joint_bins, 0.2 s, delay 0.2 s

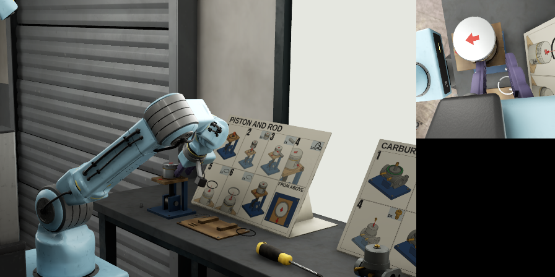R joints 77 53 92 122 -28 58 -87, 431 7 126, 1 70 -72, 100 -1 0, 28. Torso joints 442. Camera -718 -1497 563, 63 76 -18, 77 -64 1

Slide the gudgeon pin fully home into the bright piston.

136 130 129 125 125 137 122 98 128
